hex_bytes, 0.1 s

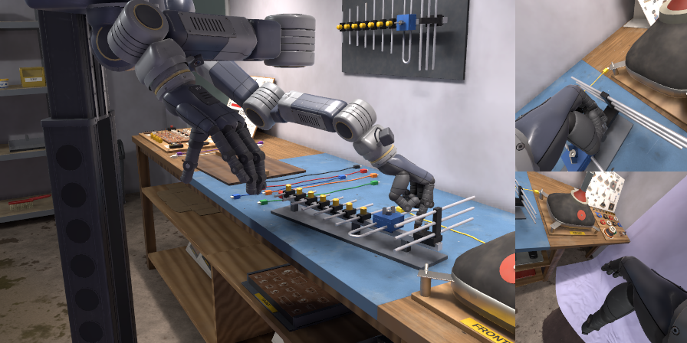R -58 189 712, 0 100 1, 91 1 -42, 96, tips 15 -12 123, 21 106 124, 4 106 125, -13 107 122, -28 104 102. L 309 360 987, 2 98 -21, -99 0 -12, 0, tips 21 -44 80, 17 -50 125, 6 -44 75, -10 -40 66, -23 -39 59. Base. Camera 452, -1 24 97, 100 4 0

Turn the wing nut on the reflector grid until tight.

8008008008008008000008008008008008008008008008008008008008008008007B27B67EE800800800FFF80080080080A8287F1800800800800800800800800800800800800
